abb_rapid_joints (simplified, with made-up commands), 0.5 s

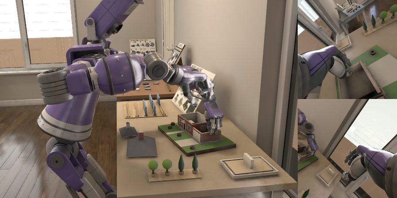R joints 115 110 -83 118 110 -38 -19, 420 -409 316, 40 14 -91, 85 31 42, 34, tips 15 22 124, 24 71 126, 6 71 126, -10 40 66. L joints 98 7 -93 57 102 -48 -35, 561 -99 69, -2 2 -100, -22 97 2, 12, tips 15 -33 124, 24 -61 125, 6 -60 125, -10 -41 63. Torso joints 463. Base. Camera 150 -1354 592, 10 96 -27, 99 -11 -2
T_ROB_R: MoveAbsJ [114.6,110.4,-83.2,118.4,110.5,-38.1,-18.9], v10, fine, tool0;
T_ROB_R: g_MoveTo 34.1;
T_ROB_R: Set_thumb [14.8,22.2,124.5];
T_ROB_R: Set_index [23.9,71.4,125.8];
T_ROB_R: Set_middle [5.9,71.0,125.8];
T_ROB_R: Set_ring [-9.9,39.9,65.6];
T_ROB_L: MoveAbsJ [98.2,7.3,-92.9,57.4,101.6,-48.1,-35.2], v10, fine, tool0;
T_ROB_L: g_MoveTo 11.9;
T_ROB_L: Set_thumb [14.9,-33.5,124.3];
T_ROB_L: Set_index [24.1,-60.7,125.2];
T_ROB_L: Set_middle [6.3,-60.1,124.8];
T_ROB_L: Set_ring [-9.9,-41.0,62.9];
Set_torso [463.3];
Set_base [0.0,0.0,0.0];

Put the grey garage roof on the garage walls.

T_ROB_R: MoveAbsJ [114.6,110.4,-83.3,118.4,110.4,-38.0,-18.9], v10, fine, tool0;
T_ROB_R: g_MoveTo 33.9;
T_ROB_R: Set_thumb [14.6,22.1,124.5];
T_ROB_R: Set_index [23.9,71.5,125.8];
T_ROB_R: Set_ring [-9.9,40.0,65.4];
T_ROB_L: MoveAbsJ [102.0,8.8,-92.0,61.1,101.8,-50.9,-31.7], v100, fine, tool0;
T_ROB_L: g_MoveTo 12.3;
T_ROB_L: Set_thumb [14.9,-34.0,124.3];
T_ROB_L: Set_index [24.1,-60.8,125.2];
T_ROB_L: Set_middle [6.2,-60.7,124.8];
T_ROB_L: Set_ring [-10.0,-40.3,65.9];
Set_base [0.0,0.1,0.0];
